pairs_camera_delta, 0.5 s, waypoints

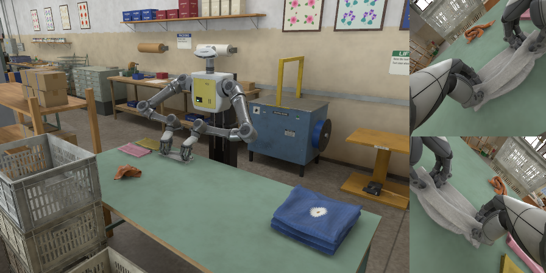R -261 110 2043, 0 95 31, -40 28 -87, 18, tips 17 39 131, 24 70 133, 6 75 134, -11 75 132. L -121 139 1957, -1 95 31, 69 -22 69, 21, tips 17 -41 131, 24 -76 134, 6 -81 134, -11 -79 131. Base. Camera 1600, -1 -94 -33

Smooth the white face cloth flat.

R: position x=+0 y=+0 z=+1 rotation rx=+0.1 ry=+0.0 rz=+0.0 grip=+8 thumb thumb_x=-2 thumb_y=-9 thumb_z=+3 index index_x=+1 index_y=+1 index_z=+1 middle middle_x=+0 middle_y=-3 middle_z=+0 ring ring_x=+0 ring_y=-9 ring_z=+0 | L: position x=+1 y=+1 z=+1 rotation rx=+0.0 ry=+0.0 rz=-0.1 grip=+8 thumb thumb_x=-2 thumb_y=+8 thumb_z=+3 index index_x=+0 index_y=+0 index_z=+0 middle middle_x=+0 middle_y=+3 middle_z=+1 ring ring_x=+0 ring_y=+6 ring_z=+0 | base forward=+0 left=+0 turn_left=+0.0
